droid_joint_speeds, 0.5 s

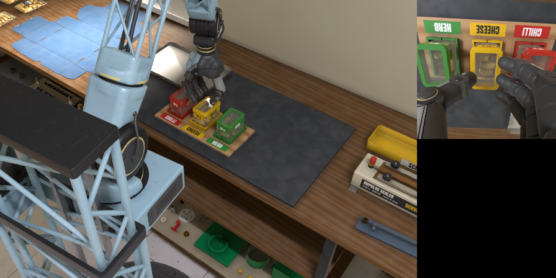R joints 0 30 9 124 -10 26 -67, 581 68 129, 0 0 -100, 12 99 0, 30, tips 0 -28 176, 30 26 178, 0 26 178, -30 26 178. Torso joints 488. Base. Camera -445 -563 1119, 61 37 -70, 52 -86 0

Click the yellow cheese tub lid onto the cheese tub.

[0.05, -0.17, 0.05, 0.00, 0.07, 0.18, -0.07, 0.54, 0.000, -0.034, 0.000, 0.000, 0.035, 0.000, 0.000, 0.035, 0.000, 0.000, 0.035, 0.000, 0.000, 0.000, 0.000, 0.000]
